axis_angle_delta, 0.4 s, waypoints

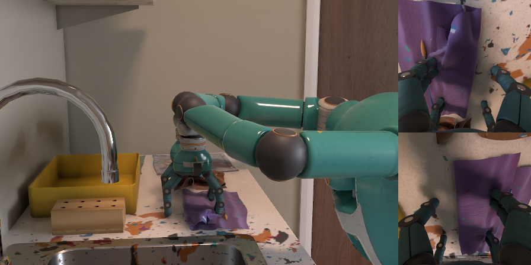R 533 -60 17, -1 0 -100, -100 -1 1, 98, tips 0 -58 146, 12 57 147, -12 57 147. L 532 51 19, 0 -1 -100, 100 -1 0, 101, tips 0 60 145, 12 -59 147, -12 -59 146. Base. Camera 637 1159 412, -11 -98 -18, -99 11 -1

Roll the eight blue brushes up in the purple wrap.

right position: -0.5 0.0 -0.4; gripper: 11.1; thumb: 0.0 -0.6 -0.1; index: 0.0 0.8 -0.1; middle: 0.0 0.8 -0.1
left position: -0.4 0.1 -0.4; rotation: -0.21 -0.14 0.97 0.1; gripper: 11.2; thumb: 0.0 0.5 0.0; index: 0.0 -0.6 0.0; middle: 0.0 -0.5 0.0
base: 0.0 0.0 0.0
